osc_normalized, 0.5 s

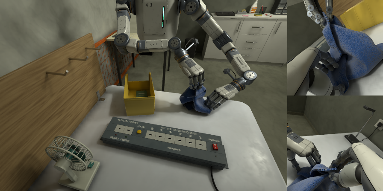R 352 267 870, -1 30 -95, 77 61 19, 2, tips 13 38 125, 21 53 125, 4 57 127, -13 48 122, -27 50 110. L 334 353 748, 19 -41 -89, -63 64 -43, 41, tips 15 -20 124, 21 -75 125, 4 -76 126, -13 -75 122, -28 -78 110. Camera 959 167 1259, -75 -22 -62, -25 97 -3

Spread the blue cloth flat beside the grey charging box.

[0.000, 0.000, 0.000, 0.000, 0.000, 0.000, 1.00, 0.000, 0.000, 0.000, 0.000, 0.000, 0.000, 0.000, 0.000, 0.000, 0.000, 0.000, 0.000, 0.000, 0.000, 0.000, -0.013, 0.072, -0.024, 0.029, -0.012, -0.041, 0.08, 0.001, 0.009, -0.001, 0.000, 0.000, 0.000, 0.000, 0.000, 0.000, 0.000, 0.000, 0.000, 0.000, 0.000, 0.000]
